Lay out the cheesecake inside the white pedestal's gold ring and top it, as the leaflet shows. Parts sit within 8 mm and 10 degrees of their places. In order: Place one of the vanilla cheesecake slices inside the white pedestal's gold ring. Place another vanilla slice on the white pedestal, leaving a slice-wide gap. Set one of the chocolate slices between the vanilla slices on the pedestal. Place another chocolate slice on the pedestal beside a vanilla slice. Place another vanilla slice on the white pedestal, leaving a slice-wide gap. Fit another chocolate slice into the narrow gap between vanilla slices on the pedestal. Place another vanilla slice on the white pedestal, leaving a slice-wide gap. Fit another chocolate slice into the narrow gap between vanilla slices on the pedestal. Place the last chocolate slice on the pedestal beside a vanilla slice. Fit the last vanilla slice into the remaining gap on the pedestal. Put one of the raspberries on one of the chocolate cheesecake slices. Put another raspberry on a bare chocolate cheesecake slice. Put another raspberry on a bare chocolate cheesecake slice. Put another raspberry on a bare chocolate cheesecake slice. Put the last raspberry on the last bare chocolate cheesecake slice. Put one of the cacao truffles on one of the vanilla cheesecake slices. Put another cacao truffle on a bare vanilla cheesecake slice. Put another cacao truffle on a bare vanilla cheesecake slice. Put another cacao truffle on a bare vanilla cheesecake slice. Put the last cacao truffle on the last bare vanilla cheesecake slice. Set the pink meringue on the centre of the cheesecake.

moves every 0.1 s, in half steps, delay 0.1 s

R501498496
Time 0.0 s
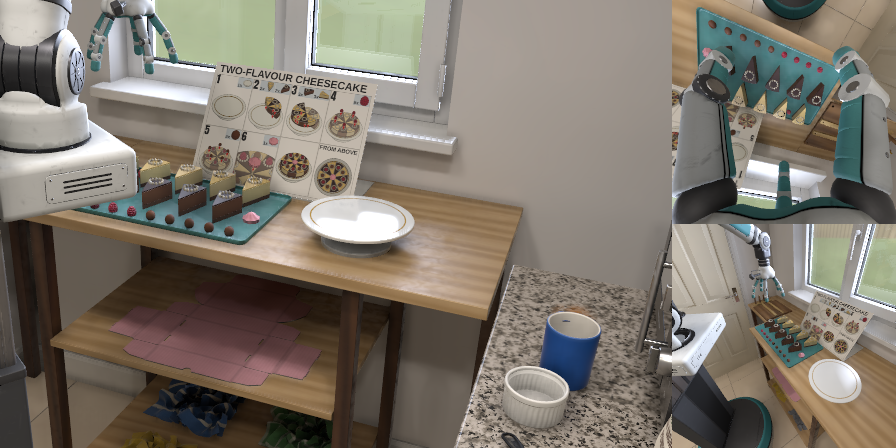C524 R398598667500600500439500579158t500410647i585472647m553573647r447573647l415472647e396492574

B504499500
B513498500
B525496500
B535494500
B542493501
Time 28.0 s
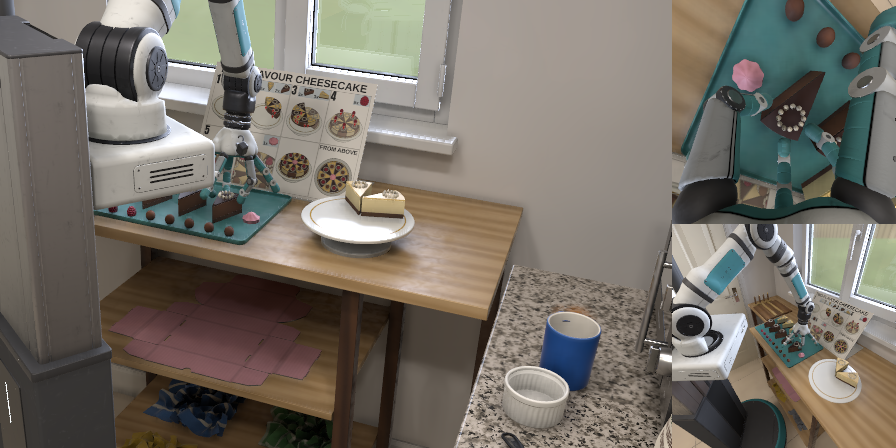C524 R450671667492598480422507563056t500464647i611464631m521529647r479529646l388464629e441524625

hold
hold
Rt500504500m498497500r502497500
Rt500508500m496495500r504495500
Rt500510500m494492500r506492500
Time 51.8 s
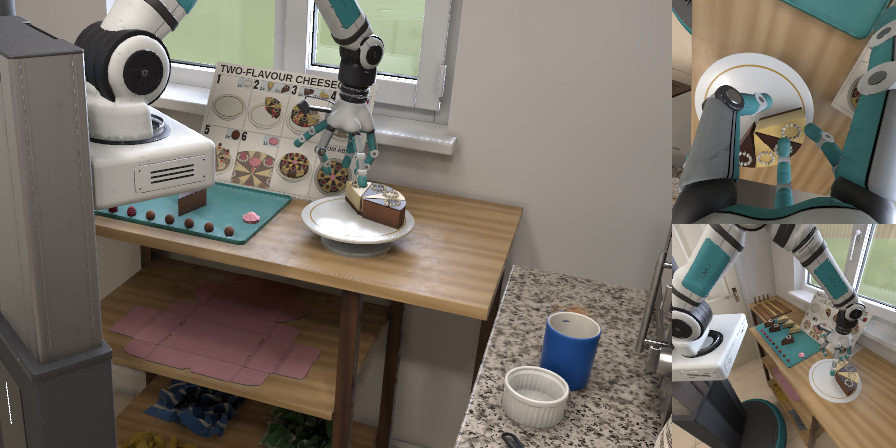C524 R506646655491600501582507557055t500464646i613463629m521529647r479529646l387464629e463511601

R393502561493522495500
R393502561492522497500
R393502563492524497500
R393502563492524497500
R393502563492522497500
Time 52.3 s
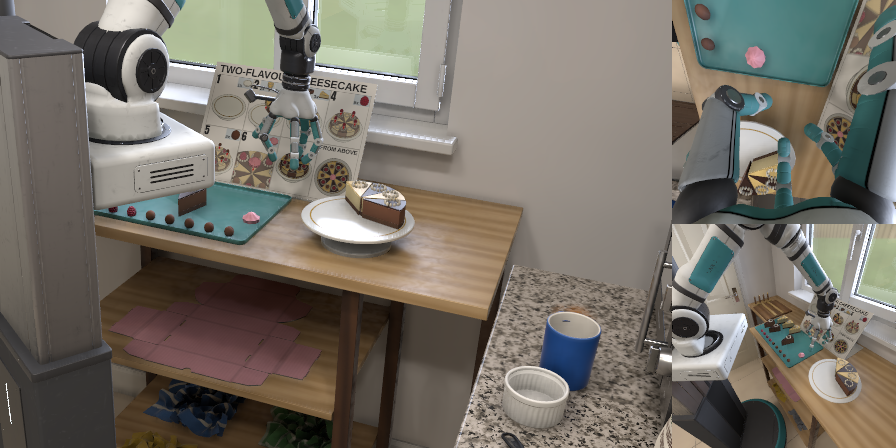C524 R477647673496600494592506538055t500464646i613463629m521529647r479529646l387464629e449511611

R393502561492522499500
R393502563492522499500
R393502563492522499500
R393502563492522499500
R393504561492522499500
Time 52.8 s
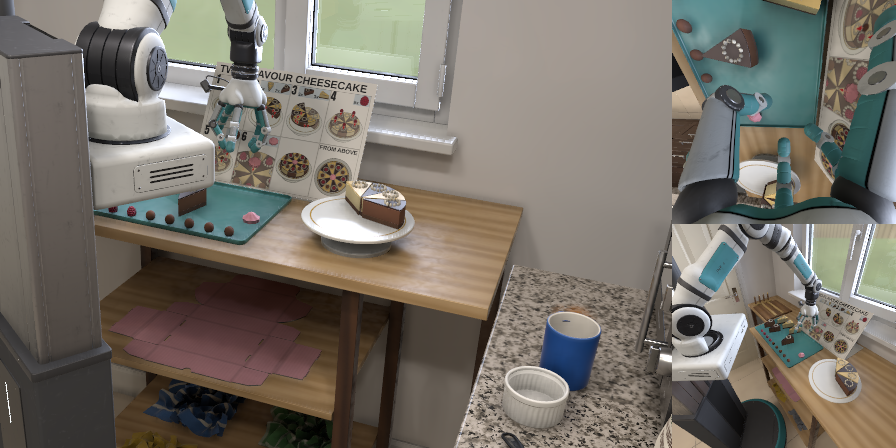C524 R451648688496599487598507520055t500464646i613463629m521529647r479529646l387464629e438517620

R395514561492522499500
R400524560492522501500
R413542549494518501500
R433554538496514501500
R461548519498508500500
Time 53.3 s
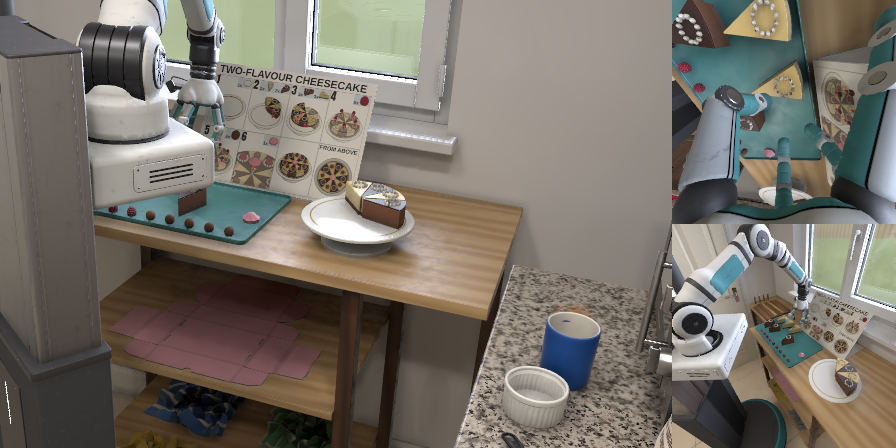C524 R425655704494598480600506501055t500464646i613463629m521529647r479529646l387464629e426531632

R485530506
R498512498
R501502496502500502500
hold
hold
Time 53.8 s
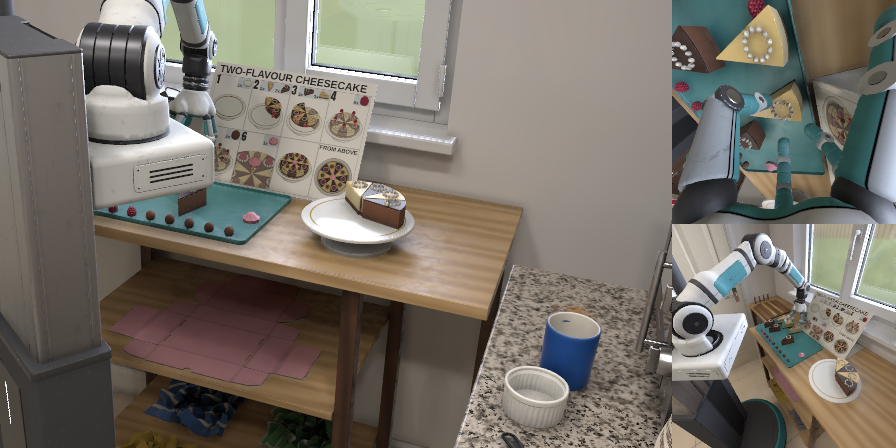C524 R422661706493598480600507498055t500464646i613463629m521529647r479529646l387464629e424539636

hold
hold
hold
R501496496
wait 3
R501518496
R501536496500498498500
R501542496
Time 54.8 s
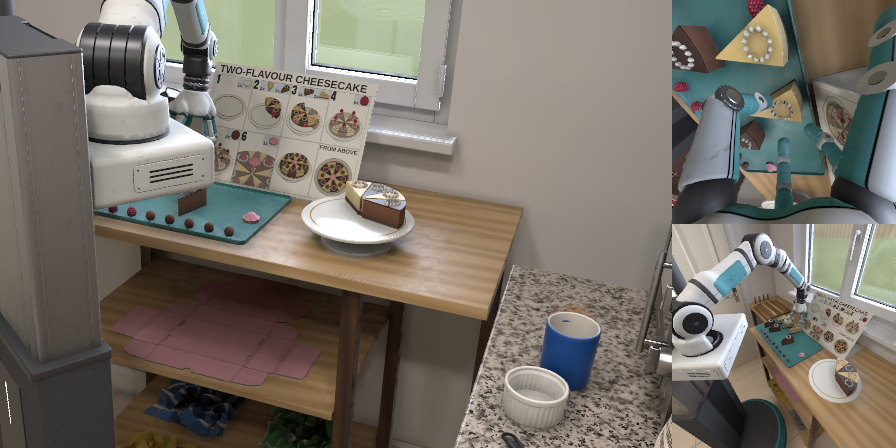C524 R422662706493598480600507498055t500464646i613463629m521529647r479529646l387464629e424539636

R498532500
R498524498502498500500
R501516496
R501508496
hold
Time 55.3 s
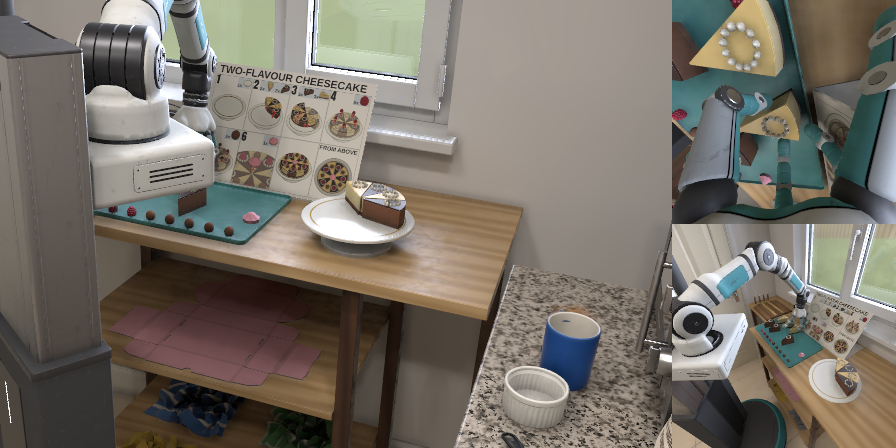C524 R422672705494598480600506500055t500464646i613463629m521529647r479529646l387464629e424545638

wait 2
Rt500503500m498497500r502498500
Rt500506500m496494500r504495500
Rt500509500m494492500r506492500
Rt500503500m499499500r501499500
Rt500503499i497501503m498498499r501498499l502500502
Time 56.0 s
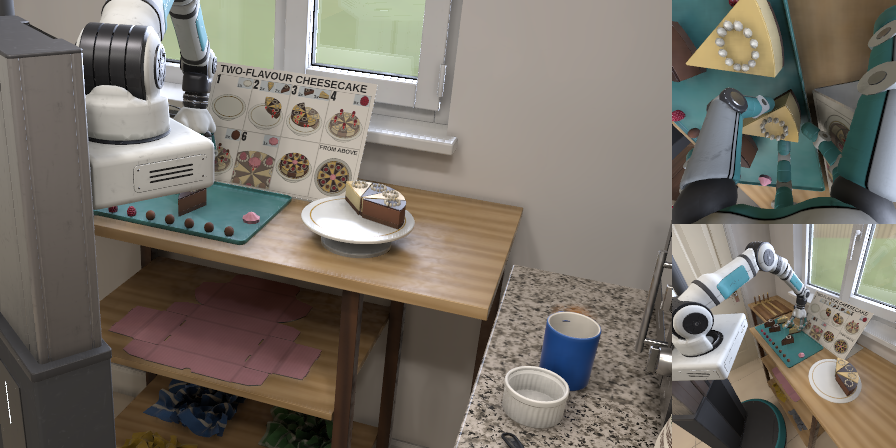C524 R422672706494598480600506500045t500469646i613463629m518525647r482525647l387464629e424545638

Ri495502504r501498498l504501504
Rt500505499i494502505m498496499r503496499l506502505
Rt500504499i494502505l506502505
Ri495501504l506502505
Ri495501504m498498499l506502505
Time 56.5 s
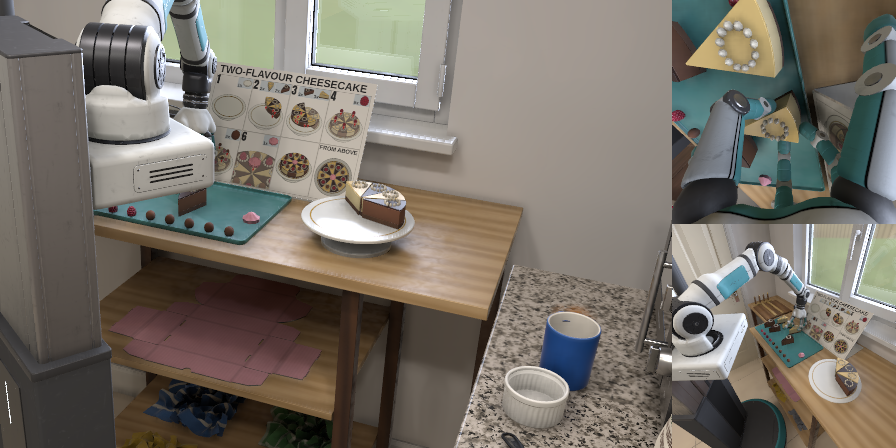C524 R422672706494598480600506500042t500471647i607465634m516523646r483524647l393465634e424545638

Ri494502504l506502504
R499488496i494502504l505501503
R501468496
R509440491500494500500t500504498i497501502l503501502
R523414479500486500500
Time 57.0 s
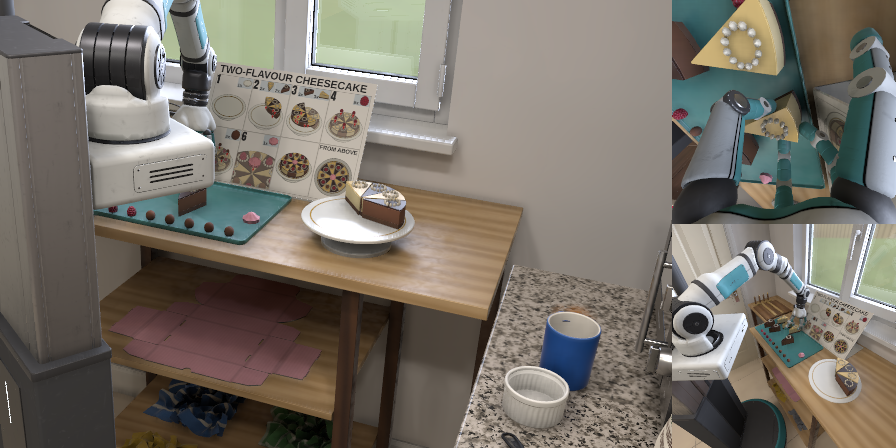C524 R422669705494598481600506500041t500471646i599468639m516522646r483524647l400467639e424543638

R545410461500474500500
R570426442500462500500
R587452430498452500500
R594474423498446500500
R597488422498444500500
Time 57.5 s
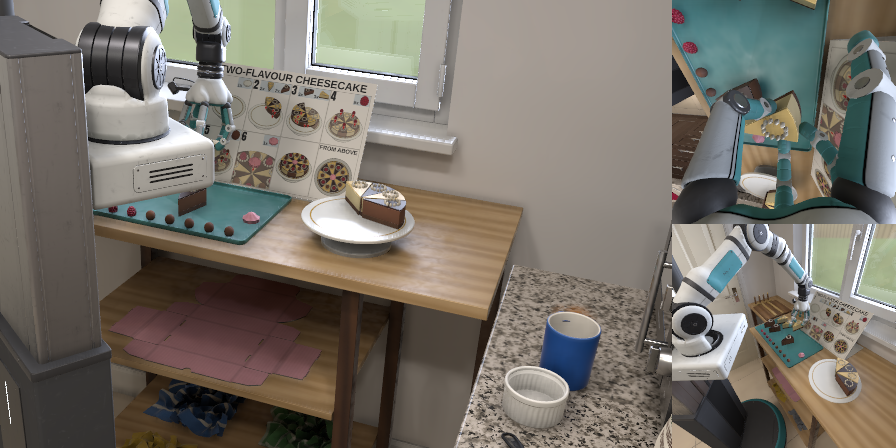C524 R437651694499598480596506528041t500472646i598468640m516523646r483524647l403468641e429525628

R599494420498444498500
R599498420500444498500
R599500420500444500500
R599500422498444500500
R599498422498444498500
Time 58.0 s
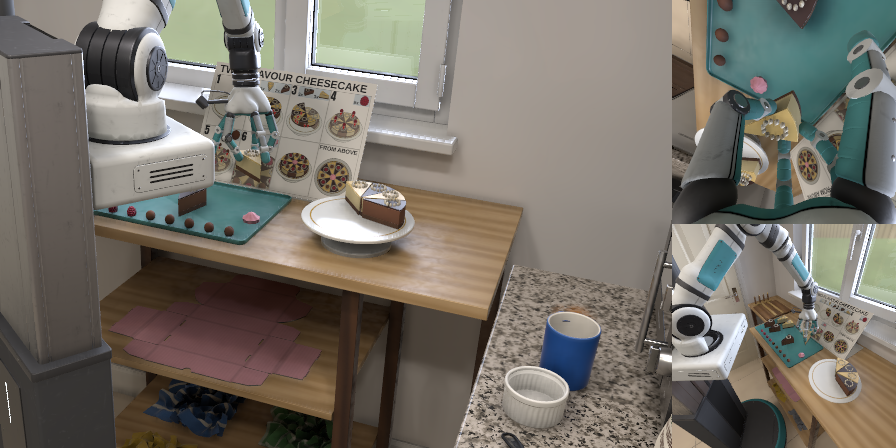C524 R463650674509598483570506572040t500472646i598468640m516523646r483524647l403468641e439514617

R599498422500444498500t500502499m498498499r502496498
R599500420500444498500
R597504420500444498500
R597508422500444498500
R581514434498454498500
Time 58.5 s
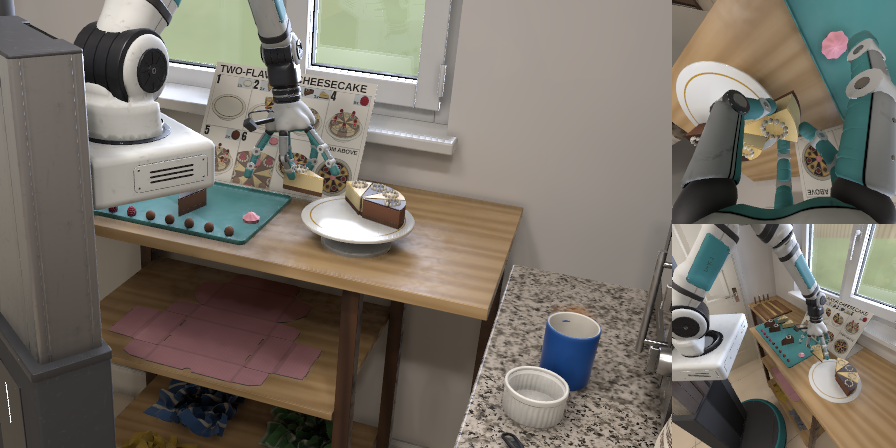C524 R492651652518598491519506598040t500472646i598468640m516522646r483523646l403468641e452507604

R554522456498470498500
R527526479500486498500t500503499r503498499
R509524491
R501516496500498500500
hold
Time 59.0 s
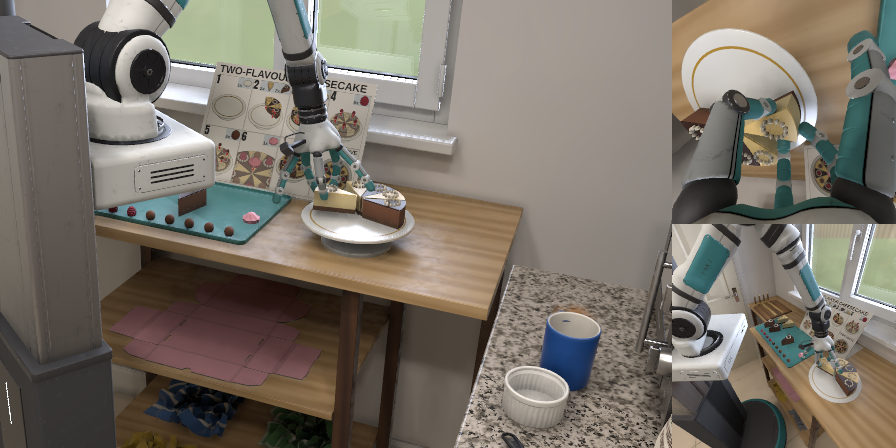C524 R503656644520598494500506600040t500472646i598468640m516522646r483523646l403468641e458509603

R500500498
hold
hold
hold
R498500498t500501500m499499500r501499500
Rt500499500m500499500r500500501
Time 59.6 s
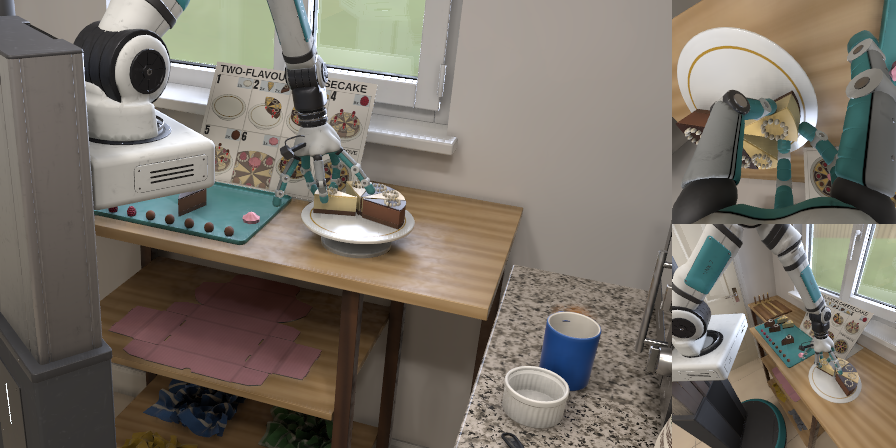C524 R503658644519598494499506600040t500472646i598468640m516522646r484523646l403468641e458510604

R501500496m500501500r500501500
Rm501501500r499501500
Rt500499500m501502500
Rr499501500
Rt500497500m502502500r498502500
Rm501502500
Ri503499498m502502500r499502500l496499498
Ri509497494m501502500r499502500l491497494
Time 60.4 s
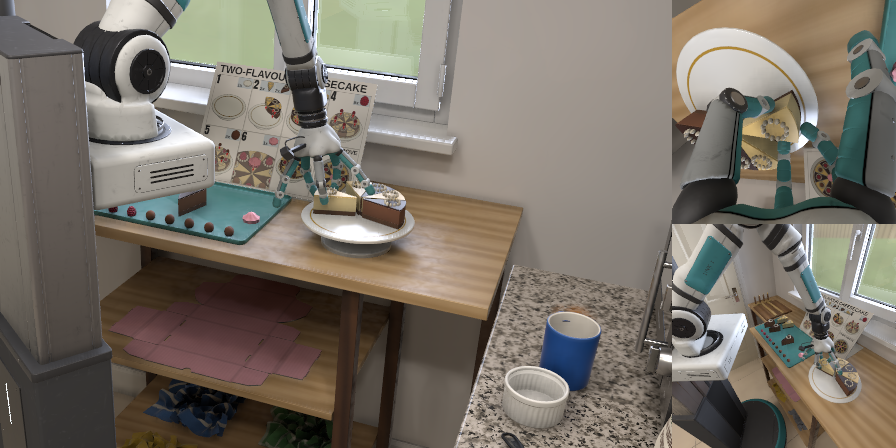C524 R503658644519598494499506600046t500468646i598468640m518525646r481525647l403468641e458510604

R498494498i511497492m501502500l489496492
R498480498t500499501i510497492l491497492
R494464499500504500500i507498494l493498494
R473450509500518500500i505498496m501500500l495499496
R445446521500534500500
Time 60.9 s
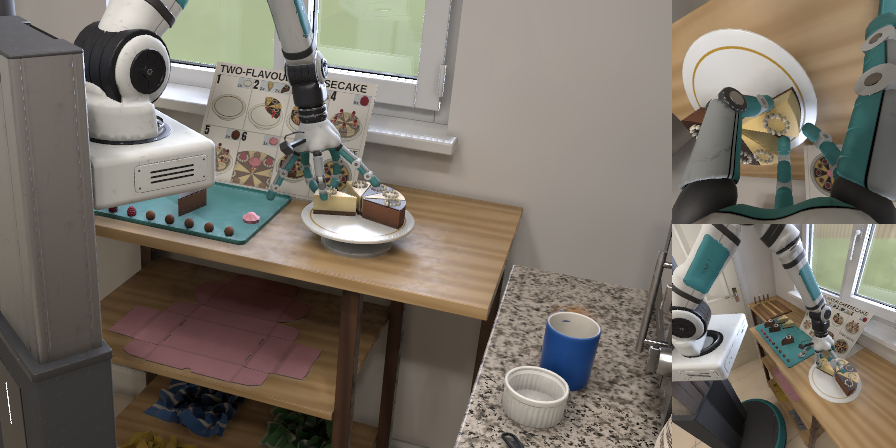C524 R502654644519598494501506600050t500467647i610465632m519527646r481527647l391465632e457508602

R419462534500548500500l499499499
R402486540500558500500
R396506541500562500500
R396514541500564500500
R396518541500564502500
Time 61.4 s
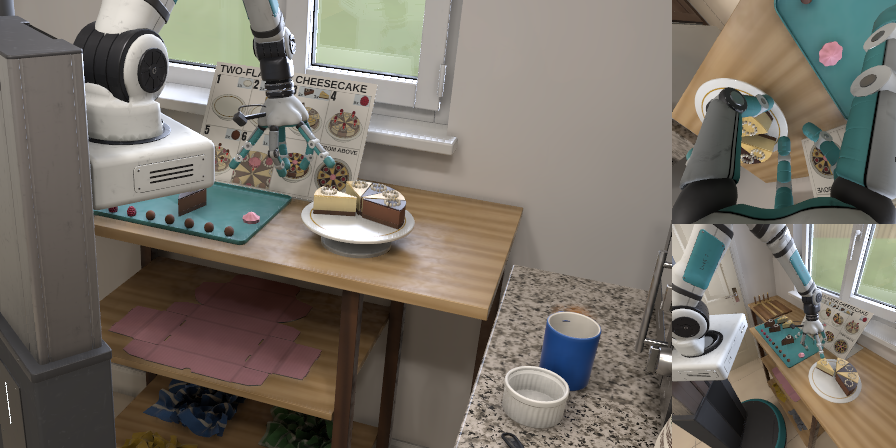C524 R478648654515598485549506587051t500467647i613463629m520527646r480527647l388463630e443506607

R398520541500564502500
R398520541502564502500
R396520541502564500500
R396522541500564500500
R398524541502562502500
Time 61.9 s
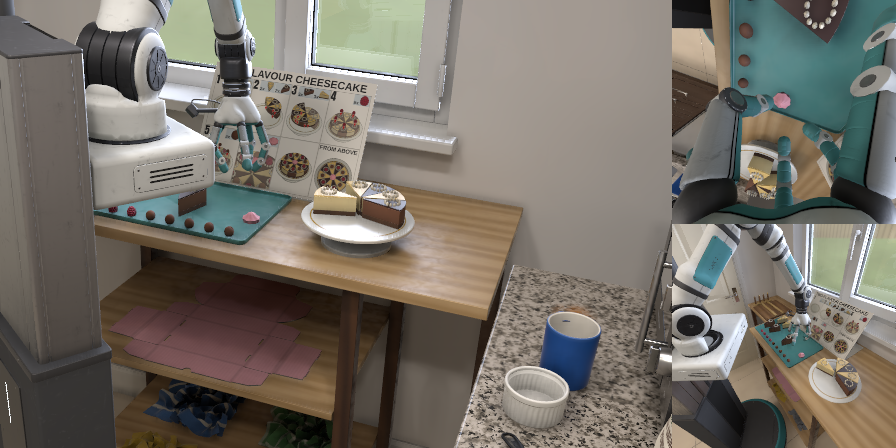C524 R450653666505598479589505545051t500467647i613463629m520527646r480527647l388463630e434513617

R407526537502556502500
R420528530502550502500
R447526519502534502500
R474518511502518502500
R492510501
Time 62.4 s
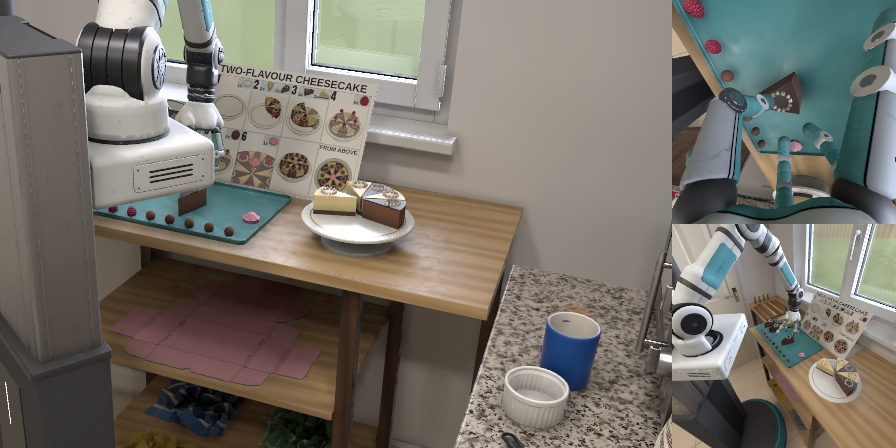C524 R430660674495598479600506504051t500467647i613463629m520527646r480527647l388463630e428519624

R498502498
hold
hold
hold
R499518496t500498500m501502501r498502500
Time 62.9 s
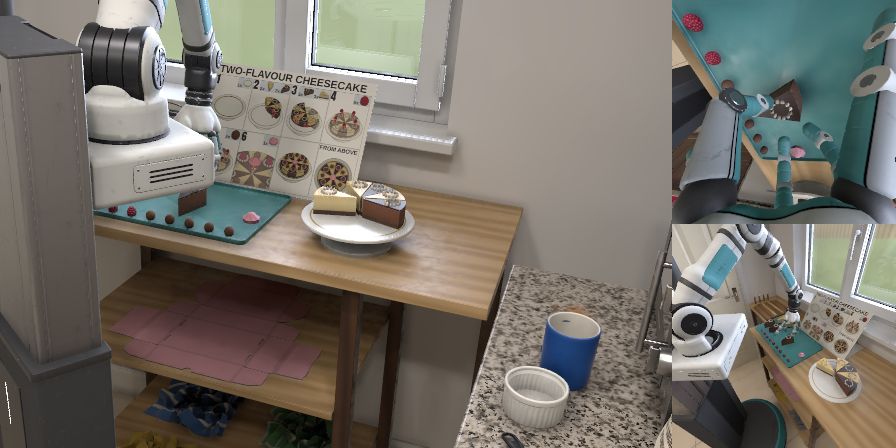C524 R429661674494598480600507502051t500467647i613463629m520527646r480527647l388463630e428519624

R499536494
R499540496m501502500
R498532498
R499526496
R501518496
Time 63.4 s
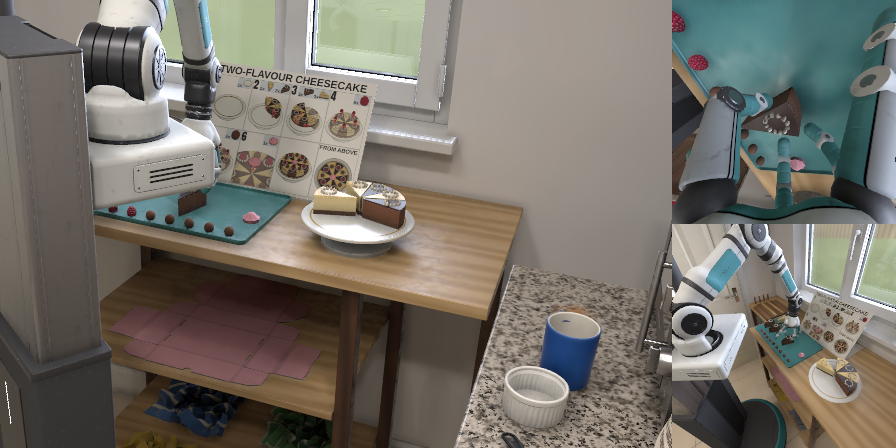C524 R429670674494598480600507502055t500465647i613463629m521529647r479529647l388463630e428525628

R500508498
R500500498
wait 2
Rt500505500m498497500r502497500
Rt500508500m496495500r505494500
Rt500506500m494492500r506491500
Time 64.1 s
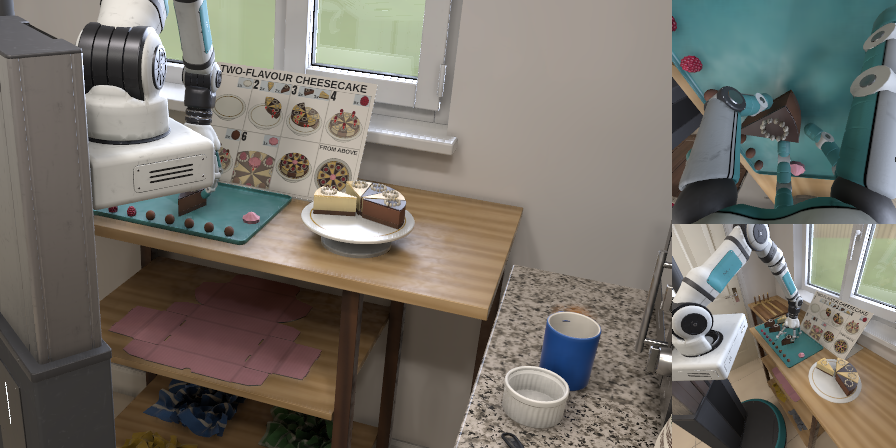C524 R429672674494598480600507502052t500467647i613463629m520528647r479528647l388463630e428526629

Rt500506500m497496500r503495500
Rt500501499m497496500r500499499
Rt500504498m499499499r502497498
Rt500506497i498501502m497497498r504494497l502501502
Rt500505498i496501504m498498498r504495498l504502503
Ri495502504l504502504
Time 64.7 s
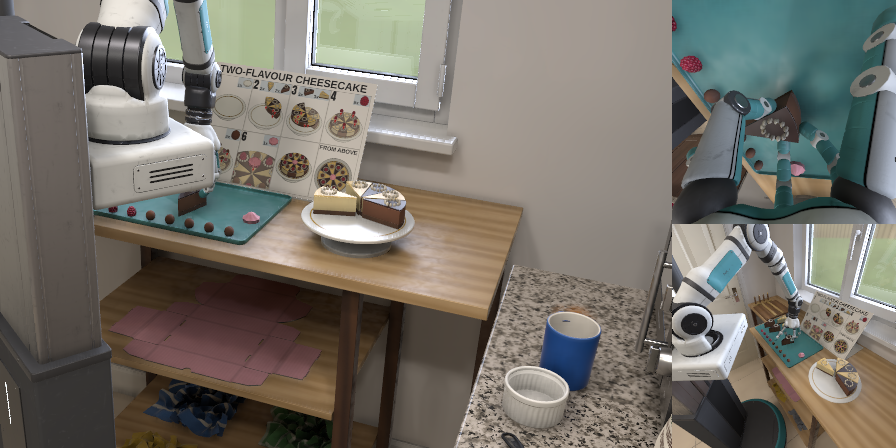C524 R429672674494598480600507503041t500471647i612464630m516523646r482524647l388463630e428526629

Rt500505498i496502504l504502504
Rt500506498i497501502m498497499r504495498l506502505
Ri499500501l504501503
hold
R500488498t500505498l502501502
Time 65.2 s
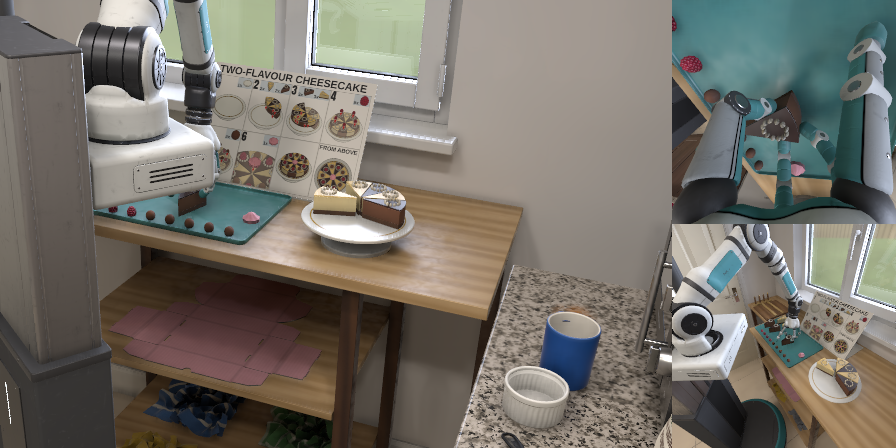C524 R429672674494598480600507502041t500472647i604466637m517523646r483524647l396466636e428526629

R500468498m497497499l504501502
R509442495500496500500
R523416493500492500500l501500501
R548406488500484500500i499500500l503501502
R575414483500474500500
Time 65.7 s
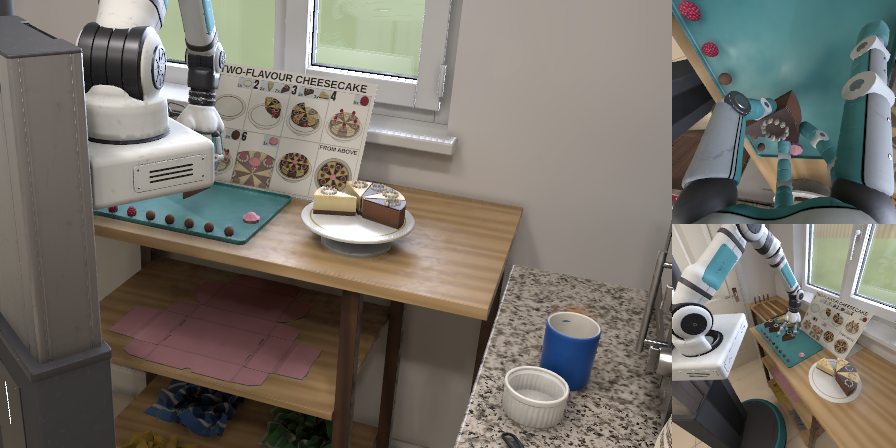C524 R432658674495598480600507507041t500472647i605466636m517523647r483524647l398467638e429519623

R595434480500468500500l501500500
R607452479500464498500l501500500
R614464478498460498500
R616472476498460500500
R616478476500460500500
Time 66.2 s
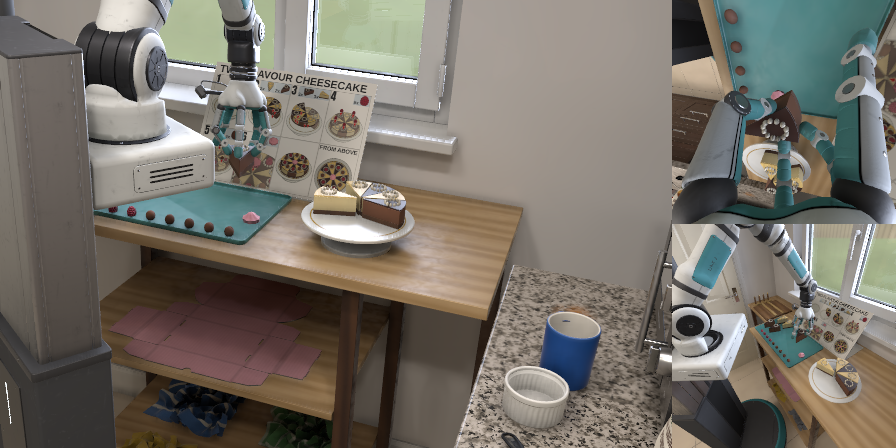C524 R460644669502598480592506538041t500472647i599467640m516523647r483524647l402468640e438510613

R616480476500458498500
R618480477500458498500
R618484477500460498500
R614494476500462498500
R603506479500464498500
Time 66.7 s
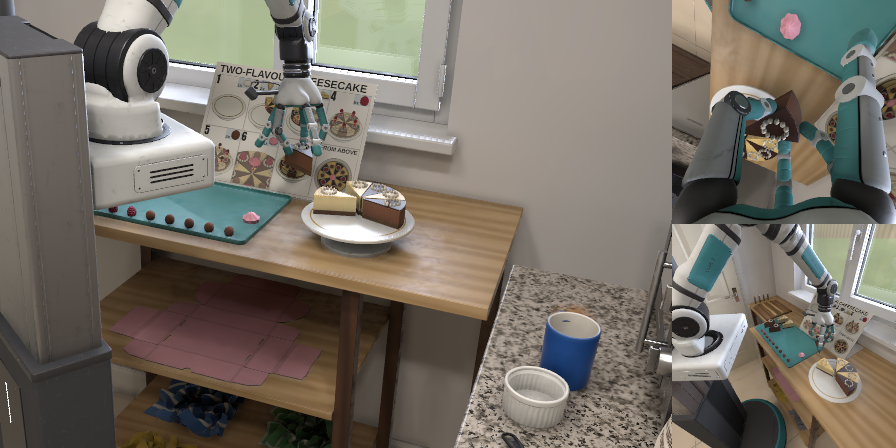C524 R491640663508598482572506569041t500472647i599467640m516523647r483524647l402468640e449509608

R577516484498472498500
R541520491498486498500
R513516496500496498500
hold
hold
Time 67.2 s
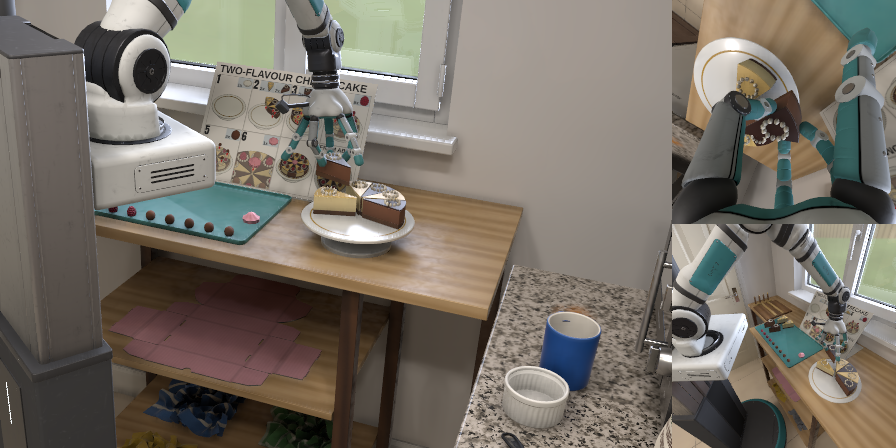C524 R505644661512598483560506580041t500472647i599467640m516523647r483524647l402468640e457513608

hold
hold
hold
R500522498500498500500
R500544498m496497498r503494498
R499554496
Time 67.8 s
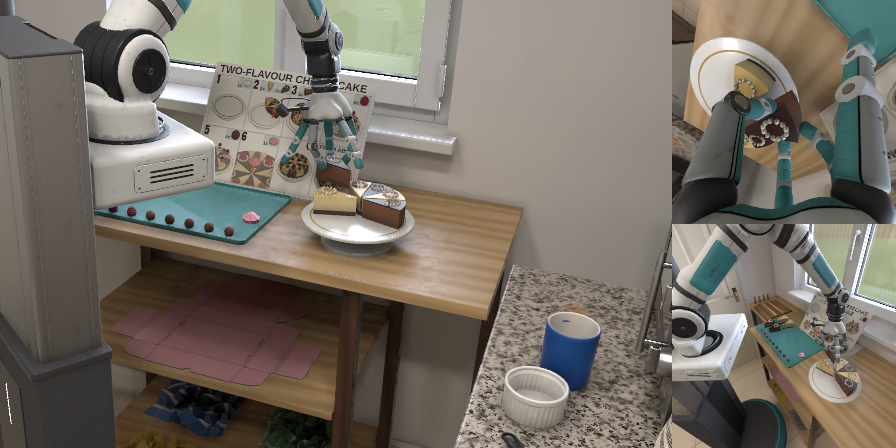C524 R505649661512598483559507580041t500472647i599467640m516523647r483524647l402468640e458516610

R498546498
R499534496
R499522496
R501510496
R500502498500498500500
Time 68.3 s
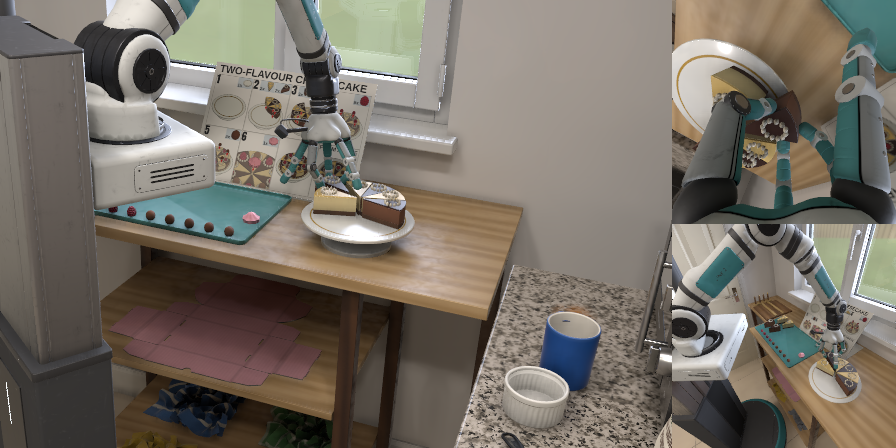C524 R505657661512598483559506580041t500472647i599467640m516523646r482524647l402468640e460520613

hold
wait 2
Rt500502499i503499498m499499499r502498499
R500500498t500501500i501500500m500499500r501500500
Rt500499500m500501500r500501500
Rm501501500r499501500
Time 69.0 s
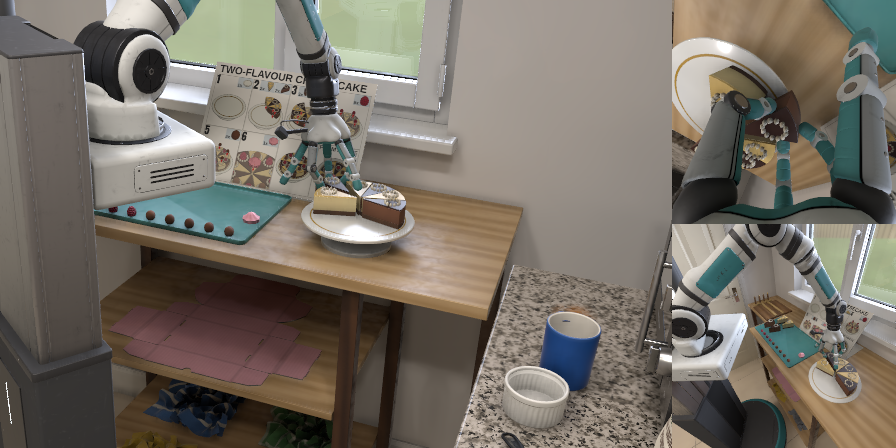C524 R505658661512598483558507581042t500471647i600467640m516523646r482524647l402468640e460521614

Rt500499500i499500501r499501500
Rt500499500m501502500r499501500
Rt500496500m502503500r498503500
R499496496t500496500i499500500m502503500
R499494496i504499498l497499498
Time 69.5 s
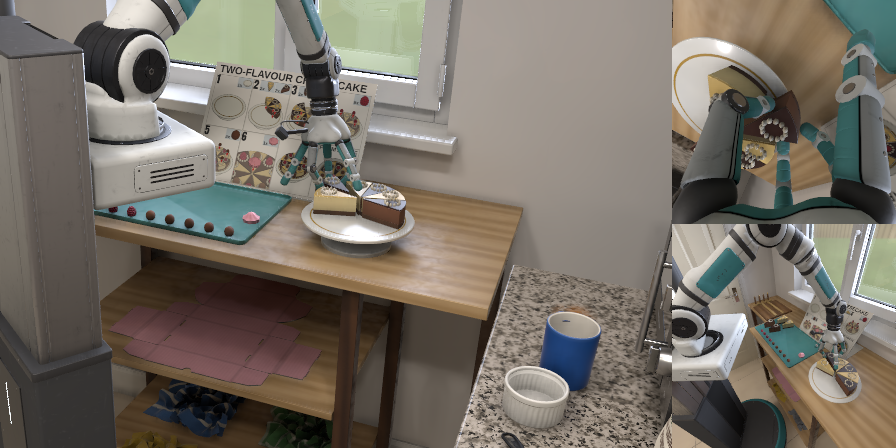C524 R505658661512598483558507581049t500467647i598468641m518526646r479527647l402468640e460521614

R498490498t500499499i510497493m501501500r500501499l491497494
R498480500i508498494m501501500r501500499l490497493
R493470505i508498493l490497493
R481476524500502500500t500501500i508498493l493498494
R469486540500504500500m501500500l495499496
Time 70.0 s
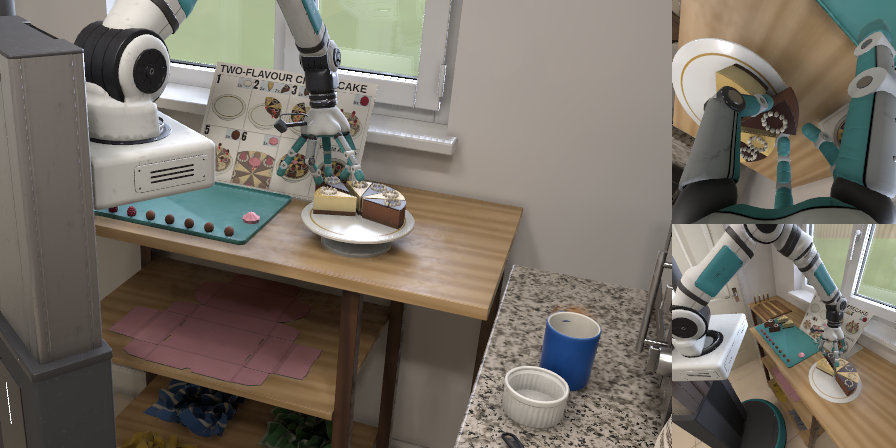C524 R504653662512598483559506581051t500466646i606466635m519527646r480527646l391464633e459519613

R476496531l497499497
hold
R501498496i501499499
Rl498499498
R500502498t500501500m499499500r501499500
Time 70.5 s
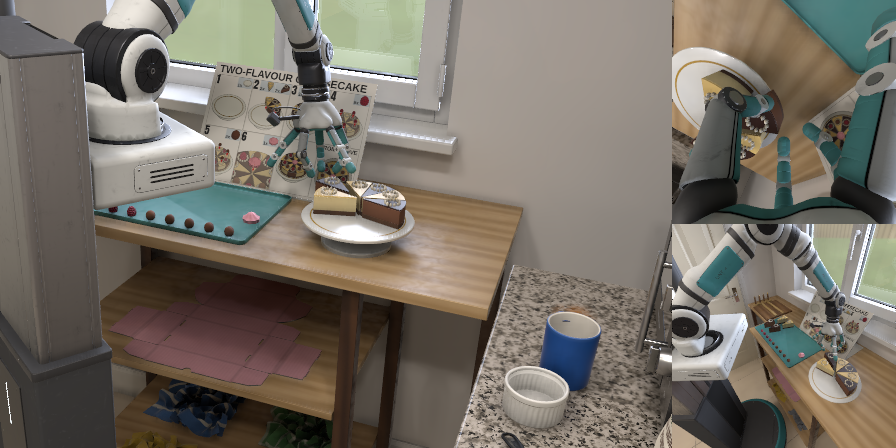C524 R500653667512598483560507580051t500467646i612464630m520527646r480527646l390464632e457519615

R498520500502500500500t500504500m497496500r503496500l497499497
R498536498t500504500
R506526487t500504500m497496500r503496500
R515508478t500501500m499499500r501499500l499500499
R518498470t500504499i496502504m498497499r502497499l501501501
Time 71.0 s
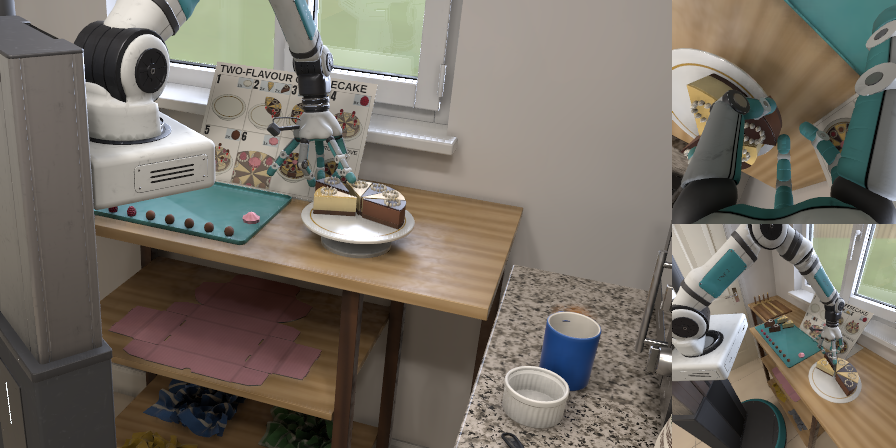C524 R502658666512598483560506580041t500471646i612463629m517523646r483523647l389464631e459522616

R518498470t500499500i501500500m501500500r500499500l498500498
R516498472t500503499i499501501m498498499r502497499l499500499
R515498478t500503499i497501502m498498499r502497499l501500500
R508498487i495502504l503501502
R503498492i497501503m499498499l503501502
